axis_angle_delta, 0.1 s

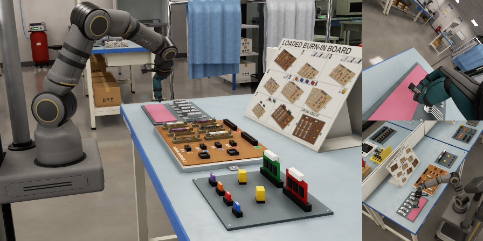R 412 255 860, 1 0 -100, 1 100 0, 11, tips 12 27 105, 18 49 106, 4 51 105. Base. Camera 119 -1230 1185, 24 94 -26, 97 -25 -3

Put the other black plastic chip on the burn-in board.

position: -0.1 -7.6 0.3; rotation: 0.20 0.98 0.01 0.5; gripper: 0.0; thumb: 0.2 1.7 -0.6; index: -0.1 -1.3 -0.5; middle: 0.0 -0.4 -0.2
base: 0.0 0.0 0.0
